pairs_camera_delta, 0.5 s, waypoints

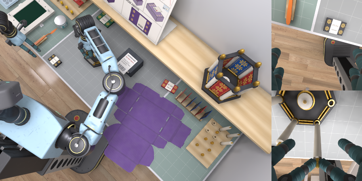R -254 -197 1098, -14 44 88, 77 61 -18, 68, tips 19 -42 131, 19 42 131, -19 10 128, -19 -8 129. L -574 -228 1070, 0 28 96, 87 48 -14, 112, tips 19 66 131, 19 -66 131, -19 -66 131, -19 66 131. Base. Camera 1154, 0 -28 -96

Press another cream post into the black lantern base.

R: position x=+2 y=+1 z=+10 grip=-1 thumb thumb_x=+0 thumb_y=+0 thumb_z=+0 index index_x=+0 index_y=+0 index_z=-1 middle middle_x=+0 middle_y=-5 middle_z=-2 ring ring_x=+0 ring_y=+6 ring_z=-3 | L: position x=+0 y=+0 z=+0 rotation rx=+0.1 ry=+0.0 rz=+0.0 | base forward=+0 left=+0 turn_left=+0.0
